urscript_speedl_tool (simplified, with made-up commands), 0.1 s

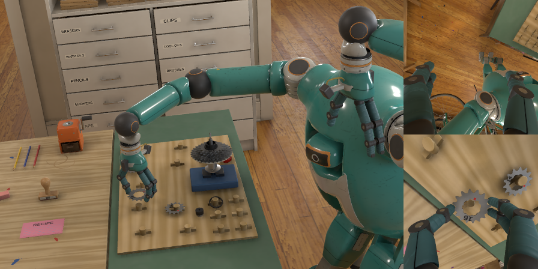R -270 1024 1570, 2 100 -1, 86 -2 -51, 59, tips 0 -38 145, 12 38 147, -12 38 147. L 269 622 1127, 0 100 0, -42 0 91, 126, tips 0 75 145, 12 -74 147, -12 -74 147. Base. Camera 1092, -3 47 88, 100 7 0

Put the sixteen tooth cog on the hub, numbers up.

right: speedl(in_tool([0.152, 0.110, -0.199, 0.02, 0.00, -0.82]), a=5)
right: rq_move(165)
right: set_thumb([0.000, 0.000, 0.000])
right: set_index([0.000, 0.000, 0.000])
right: set_middle([0.000, 0.000, 0.000])
left: speedl(in_tool([0.000, 0.000, 0.000, 0.00, 0.00, 0.00]), a=5)
left: rq_move(0)
left: set_thumb([0.000, 0.000, 0.000])
left: set_index([0.000, 0.000, 0.000])
left: set_middle([0.000, 0.000, 0.000])
set_base([0.000, 0.000, 0.00])
